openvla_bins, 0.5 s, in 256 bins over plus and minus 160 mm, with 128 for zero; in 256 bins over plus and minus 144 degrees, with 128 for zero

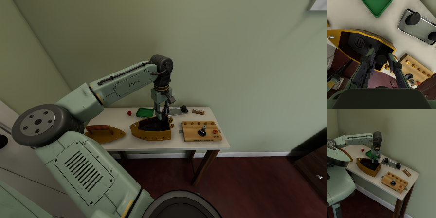R -8 21 572, 0 75 66, 82 -38 43, 33. Base. Camera 520, 0 -75 -66

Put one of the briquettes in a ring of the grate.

128 136 135 128 128 128 60 128 128 128
